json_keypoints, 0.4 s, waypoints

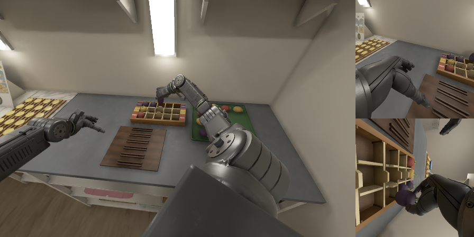R 594 -562 965, 59 -33 -73, 48 88 0, 18, tips 13 18 104, 12 59 105, 6 37 53, -9 35 47, -18 35 43. L 615 -185 1032, -19 -58 -80, -97 22 7, 81, tips 13 10 103, 18 -89 104, 3 -90 105, -11 -90 102, -24 -88 86. Base. Head -54 45. Camera 103 -69 1471, 41 -57 -71, -81 -59 0
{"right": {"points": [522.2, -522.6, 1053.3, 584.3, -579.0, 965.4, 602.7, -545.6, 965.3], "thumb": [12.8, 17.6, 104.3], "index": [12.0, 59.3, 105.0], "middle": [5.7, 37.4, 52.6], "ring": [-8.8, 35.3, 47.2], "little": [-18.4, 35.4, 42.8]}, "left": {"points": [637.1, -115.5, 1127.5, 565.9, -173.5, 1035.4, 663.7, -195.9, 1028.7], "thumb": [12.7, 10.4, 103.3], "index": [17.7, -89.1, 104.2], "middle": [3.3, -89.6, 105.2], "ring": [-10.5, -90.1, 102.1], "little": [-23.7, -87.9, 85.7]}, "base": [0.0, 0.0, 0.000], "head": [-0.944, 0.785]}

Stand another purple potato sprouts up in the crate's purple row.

{"right": {"points": [521.7, -523.3, 1024.7, 588.0, -572.4, 936.9, 599.0, -552.4, 937.0], "thumb": [14.7, 35.8, 99.3], "index": [15.6, 41.4, 99.8], "middle": [5.7, 36.9, 53.3], "ring": [-9.0, 35.5, 47.1], "little": [-18.1, 35.5, 42.6]}, "left": {"points": [637.0, -115.5, 1127.5, 565.8, -173.6, 1035.4, 663.7, -195.9, 1028.8]}}
